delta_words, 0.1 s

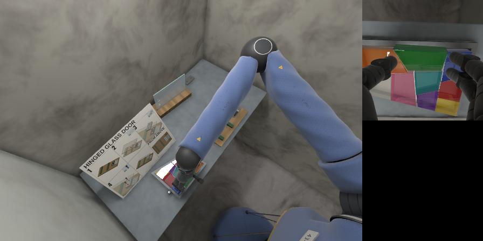R -9 941 183, -1 100 -1, -66 -1 -75, 86, tips 0 -55 177, 15 54 178, -15 53 178. Base. Camera 990, -4 88 48, 100 4 0

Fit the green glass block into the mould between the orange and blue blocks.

R right 1 up 15 near 7 tipnear 1 tipleft 1 open 1t500500500m500500500 B500500500
